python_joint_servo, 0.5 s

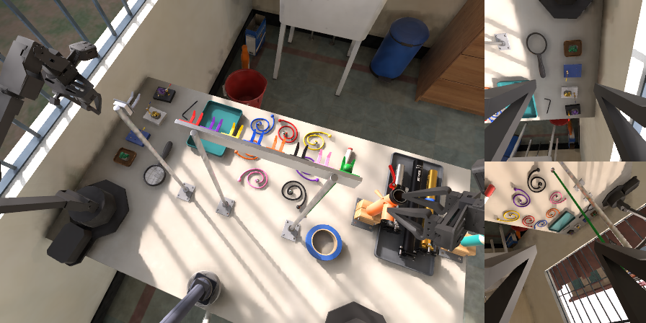R joints -5 -16 90 53 96 -43, 348 -333 392, 14 78 -61, -79 46 41, 66. L joints 0 -19 91 0 109 -3, 300 470 323, 0 0 -100, 5 100 0, 66. Camera 110 -123 910, 33 20 -92, 43 -90 -5
right.servo_j([-0.085, -0.288, 1.579, 0.918, 1.667, -0.751])
right.gripper.move(0.066)
left.servo_j([0.002, -0.339, 1.585, -0.003, 1.898, -0.047])
left.gripper.move(0.066)

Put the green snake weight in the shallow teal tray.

right.servo_j([-0.056, -0.208, 1.576, 1.169, 1.682, -0.987])
